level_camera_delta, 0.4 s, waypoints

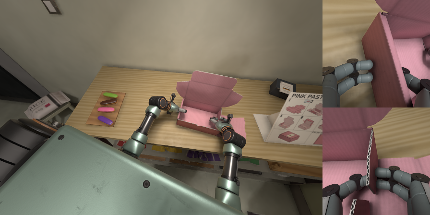R 360 679 380, 13 59 80, 97 9 -22, 0, tips 0 -10 129, 12 5 129, -12 6 131. L 129 672 437, 63 73 27, 73 -43 -53, 15, tips 0 19 127, 12 -14 129, -12 -13 128. Base. Camera 696, 0 82 57, 100 0 0

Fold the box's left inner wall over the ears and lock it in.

R498511501502500500500t500512492i500491496m500490493 L501472499485502502516t500509501i500488500m500488500 B500500500
